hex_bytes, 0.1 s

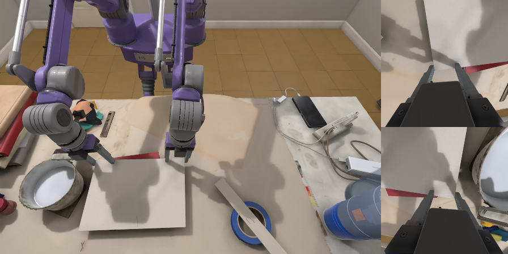R -283 582 256, 13 99 1, -99 13 -4, 53. L -38 583 267, -13 99 0, -99 -13 -5, 53. Camera 629, 1 83 56, 100 -1 0

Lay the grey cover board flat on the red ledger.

8007FF8008008008006008007FF800800800800607
